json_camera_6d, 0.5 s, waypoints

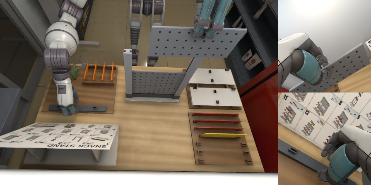R -325 66 761, -4 47 88, 0 88 -47, 38, tips 21 29 153, 30 87 155, 6 87 155. L 153 -161 381, -4 63 78, 3 -77 63, 1, tips 22 -47 153, 30 -69 153, 6 -68 154. Base. Camera 1639, 4 -46 -89
{"right": {"position": [-0.325, 0.066, 0.761], "rotation": [0.999, 0.025, 0.037, -0.004, 0.885, -0.466], "gripper": 0.038, "thumb": [0.021, 0.029, 0.153], "index": [0.030, 0.087, 0.155], "middle": [0.006, 0.087, 0.155]}, "left": {"position": [0.153, -0.161, 0.381], "rotation": [-0.999, -0.047, -0.009, 0.031, -0.775, 0.632], "gripper": 0.001, "thumb": [0.022, -0.047, 0.153], "index": [0.030, -0.069, 0.153], "middle": [0.006, -0.068, 0.154]}, "base": [0.000, 0.000, 0.000]}

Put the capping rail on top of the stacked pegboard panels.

{"right": {"position": [-0.325, 0.065, 0.762], "rotation": [0.999, 0.024, 0.037, -0.004, 0.885, -0.466], "gripper": 0.038, "thumb": [0.022, 0.029, 0.153], "index": [0.029, 0.087, 0.155], "middle": [0.006, 0.087, 0.155]}, "left": {"position": [0.095, -0.197, 0.430], "rotation": [-0.999, -0.051, -0.003, 0.040, -0.800, 0.598], "gripper": 0.001, "thumb": [0.023, -0.067, 0.146], "index": [0.030, -0.060, 0.149], "middle": [0.007, -0.062, 0.151]}, "base": [0.000, 0.000, 0.000]}
